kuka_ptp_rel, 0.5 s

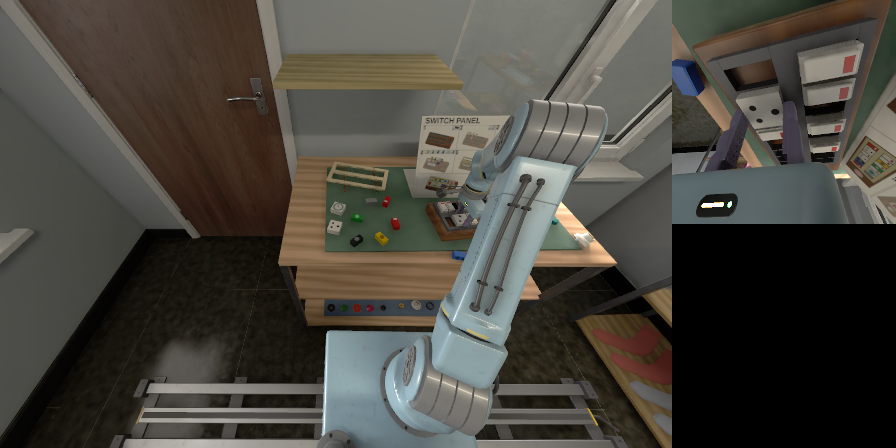R joints 21 37 -6 97 -10 54 39, 540 -227 75, -1 0 -100, 99 14 -1, 41. Torso joints 414. Base. Camera 13 187 637, 64 1 -77, 2 -100 0

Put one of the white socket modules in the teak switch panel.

PTP_REL {A1 -0.05, A2 -2.18, A3 -0.20, A4 -0.54, A5 -0.98, A6 3.37, A7 -0.95}
GRIP(56.1)
